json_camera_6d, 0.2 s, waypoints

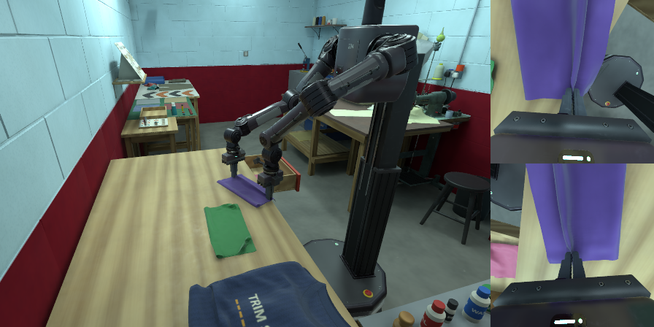R -57 56 1397, 2 92 39, -79 26 -56, 3. L 107 146 1215, -1 89 45, 79 -26 55, 3. Base. Camera 1463, 0 -91 -42
{"right": {"position": [-0.057, 0.056, 1.397], "rotation": [0.612, 0.300, -0.732, -0.791, 0.257, -0.556], "gripper": 0.003}, "left": {"position": [0.107, 0.146, 1.215], "rotation": [-0.608, -0.363, 0.706, 0.794, -0.262, 0.549], "gripper": 0.003}, "base": [0.000, 0.000, 0.000]}

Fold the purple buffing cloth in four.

{"right": {"position": [-0.056, 0.060, 1.400], "rotation": [0.612, 0.296, -0.733, -0.790, 0.259, -0.555], "gripper": 0.006}, "left": {"position": [0.106, 0.147, 1.216], "rotation": [-0.608, -0.360, 0.708, 0.794, -0.261, 0.549], "gripper": 0.006}, "base": [0.000, 0.000, 0.000]}
